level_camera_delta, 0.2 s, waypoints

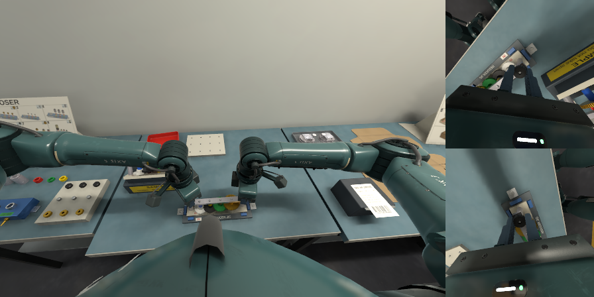R 71 461 242, 0 100 0, -13 0 -99, 23. L -112 460 230, 0 100 0, -65 0 76, 23. Base. Camera 542, 0 70 72, 100 0 0

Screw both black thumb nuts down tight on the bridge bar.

R500500501500559500477 L499500500500558500477 B500500500
